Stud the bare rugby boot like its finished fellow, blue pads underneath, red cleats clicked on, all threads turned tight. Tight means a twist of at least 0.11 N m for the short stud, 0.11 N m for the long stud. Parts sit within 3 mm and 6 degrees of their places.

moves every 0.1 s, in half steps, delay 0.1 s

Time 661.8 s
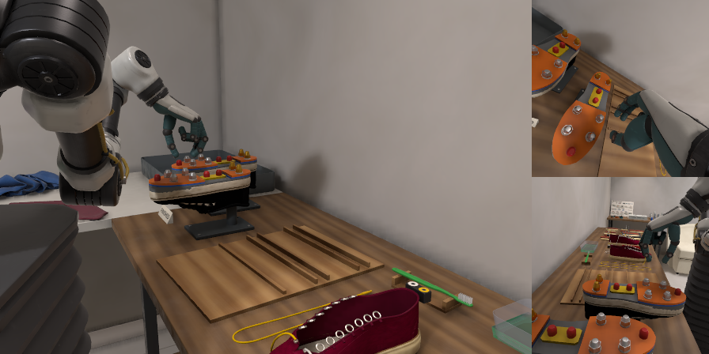C514 R452543506500600501593500537027t515526624i524567625m507568625r490540566l479540559e423546434

R491480478500478500500
R495490490500490500500
hold
hold
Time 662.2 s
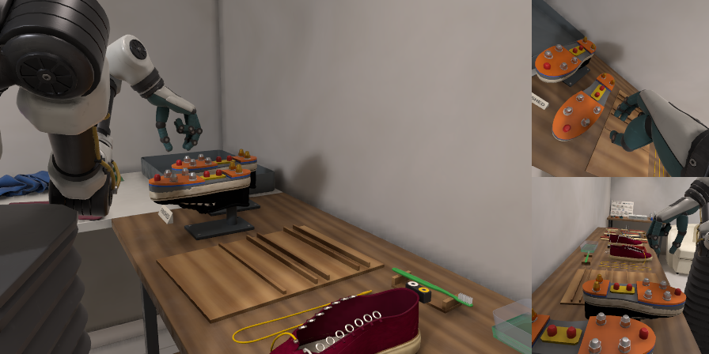C514 R450540502500600501587500550027t515526624i524567625m507568625r490540566l479540559e422547433

hold
hold
hold
hold
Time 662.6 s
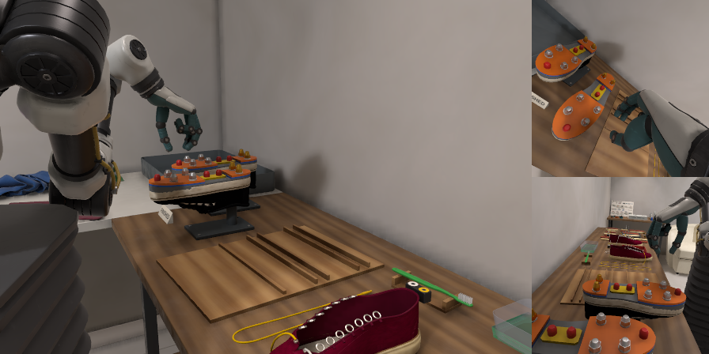C514 R450541502500600500587500550027t515526624i524567625m507568625r490540566l479540559e422547433

hold
hold
hold
hold
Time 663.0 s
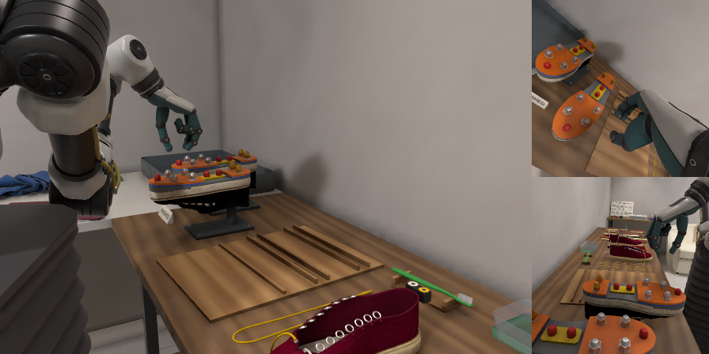C514 R450541502500600500587500550027t515526624i524567625m507568625r490540566l479540559e422547433

done
